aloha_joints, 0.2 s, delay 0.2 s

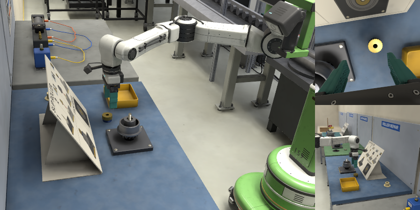R joints 38 90 -94 72 91 -86 -145, 977 -100 110, 0 0 -100, -1 -100 0, 79. Torso joints 406. Base. Camera 1286 1124 816, -33 -80 -49, -94 34 8
[0.658, 1.574, -1.642, 1.248, 1.593, -1.504, -2.537, 0.84, 0.406, 0.000, 0.000, 0.000]

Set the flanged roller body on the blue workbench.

[0.624, 1.635, -1.593, 1.423, 1.638, -1.560, -2.330, 1.00, 0.405, 0.000, 0.000, 0.000]
